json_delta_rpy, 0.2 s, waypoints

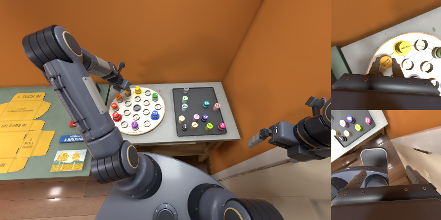R 261 -228 314, 0 0 -100, 0 -100 0, 110. L 464 461 63, 31 -1 -95, -4 -100 0, 31. Base. Head 22 58. Camera 35 27 729, 49 20 -85, 38 -93 0

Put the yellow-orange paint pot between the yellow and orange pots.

{"right": {"position": {"x": -0.2, "y": -0.1, "z": 0.0}, "rotation": {"roll": 0.0, "pitch": -0.1, "yaw": 0.0}}, "left": {"position": {"x": 0.0, "y": 0.5, "z": -11.7}, "grip": 0.19}, "base": {"forward": -0.2, "left": 0.0, "turn_left": 0.0}, "head": {"pan": -0.1, "tilt": 0.0}}
